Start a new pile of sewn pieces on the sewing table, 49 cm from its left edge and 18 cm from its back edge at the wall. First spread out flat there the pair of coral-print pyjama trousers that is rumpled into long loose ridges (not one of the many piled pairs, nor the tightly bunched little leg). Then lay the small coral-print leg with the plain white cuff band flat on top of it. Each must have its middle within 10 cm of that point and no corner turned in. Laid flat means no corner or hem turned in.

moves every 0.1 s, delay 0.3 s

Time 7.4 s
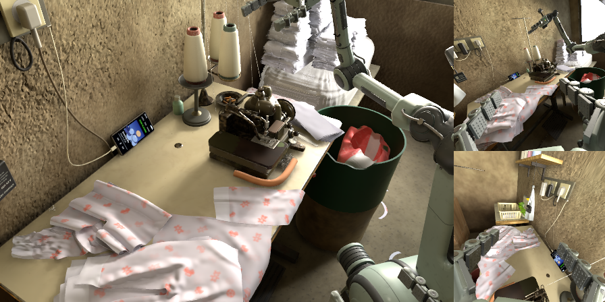C540 R515584466421529446445505584116e594645511 L550630322466507594594506534116e627690259

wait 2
R499501499
R497502498500500499500
R495504498499501498500
R493505497499502498500e495501498
R491507495499502497500e495501498
R490508494499501497500e495500498
R489510494499502496500e497500499
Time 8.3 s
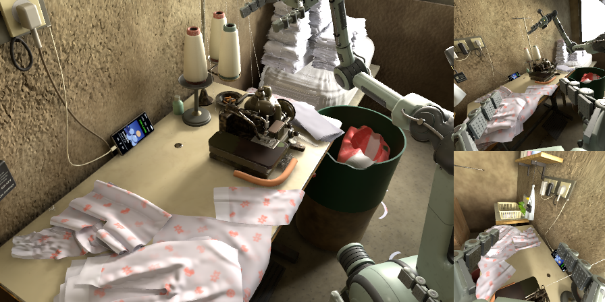C540 R513585465421530447446507584116e594645511 L550630322466507594594506534116e627690259

R487512493498502495500e497500499
R486513491499503495500e495499498
R484514490499503495500e492500497
R484515489498503495500e493500497
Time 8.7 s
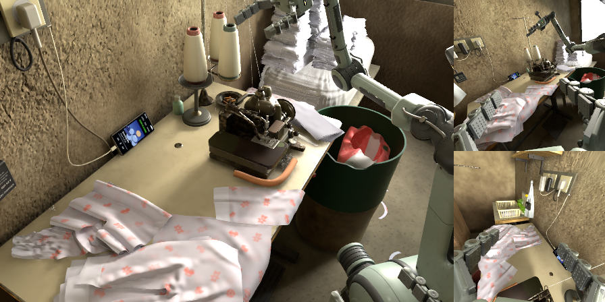C540 R509590462421534449449511585116e592644510 L550630322466507594594506534116e627690259

R483516488498504495500e493499497
R483517487499504495500e491498496
R482519486499504494500e492498497
R483520486499504494500e491497496
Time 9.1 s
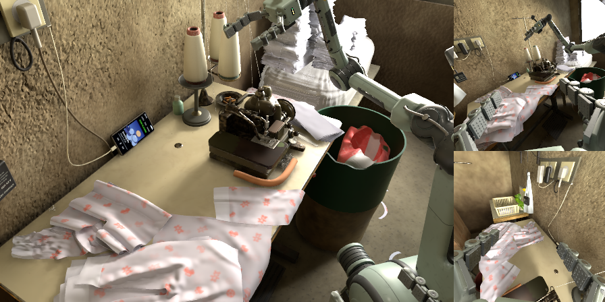C540 R502596458422539451454517587116e589644509 L550630322466507594594506534116e627689259

R484520486500504495500e493497497
R483521485500505495500e493495497
R483522485500505495500e493494497
R484522486501505495500e494493498
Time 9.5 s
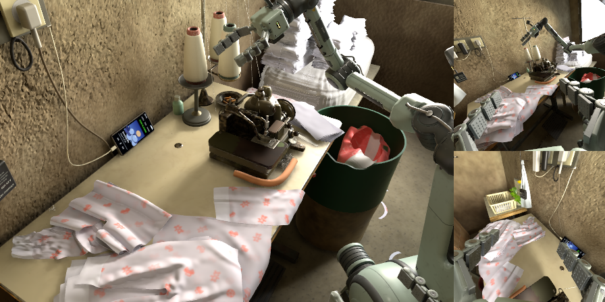C540 R494604451423546456462522590116e586643507 L550630322466507594594506534116e627689259

R486523487501505495500e496493499
R487523487501506496500e496493499
R487523488501506496500e494492498
R488523489501505496500e494492498
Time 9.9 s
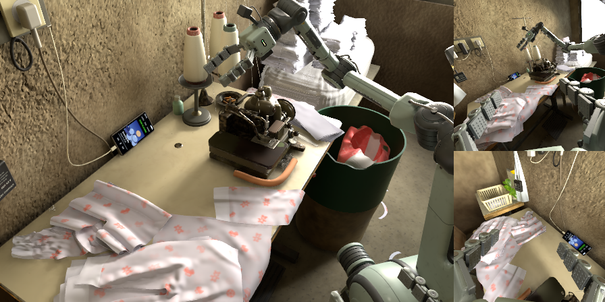C540 R487614445424552463471524593116e582640506 L550630322466507594594506534116e627690259

R489523491502505497500e495492498
R490522493502506498500e497491498 Le502499500
R491522494502506498500e497491498 Le501500499
R492522496503506498500e497491498 Le500500498
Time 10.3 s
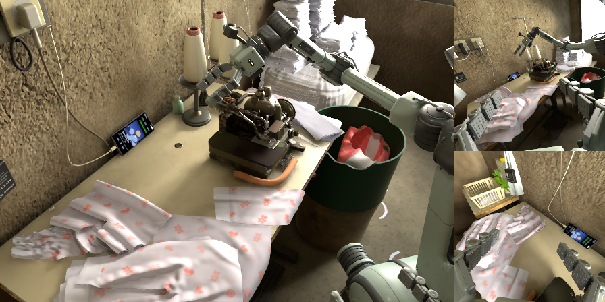C540 R481625440424558470481524595116e580637505 L550630322466507594594506534116e627689259

R493521498503505498500e498491498
R494519500502505498500e498492498
R495519501502505499500e499491498
R495518501503505499500e499492499
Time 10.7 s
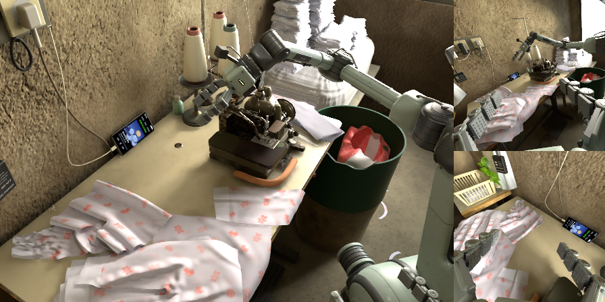C540 R477634438424561480490520597116e579633504 L550630322466507594594506534116e627689258

R496517503503505499500e500491499
R497516504502504499500e501492500
R497514505502504500500e501494500
R497514506502504500500e501494500
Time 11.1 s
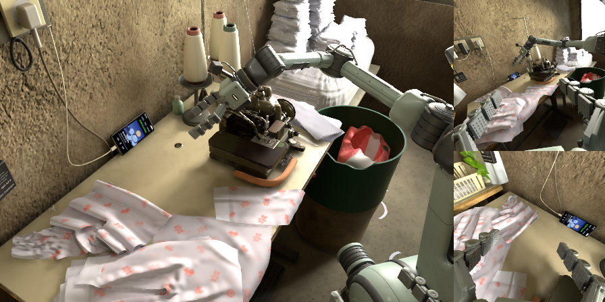C540 R474642438424564488498517599116e578629503 L550630322466507594594506534116e627689258

R498512506502504500500e501495500
R499510506501503500500e501493499
R499509505501503500500e501495500
R499508505501503500500e500495499
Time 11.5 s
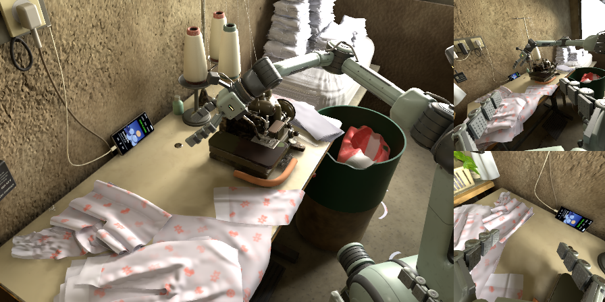C540 R473649441423564495505514599116e579626503 L550630322466507594594506534116e627689258

R499507504501502499500e501495500
R500504503501501500500
R500503503501501500500
R500502502
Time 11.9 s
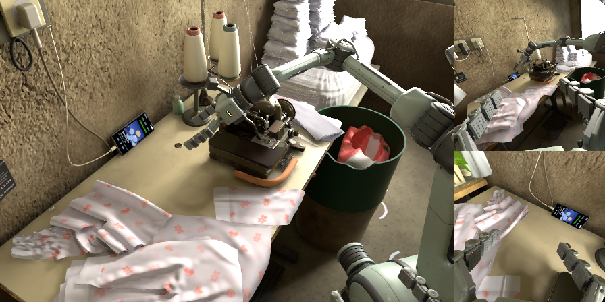C540 R473653443423564499509512599116e579624503 L550630322466507594594506534116e627689258

R500501501
hold
hold
R497503499500502499460
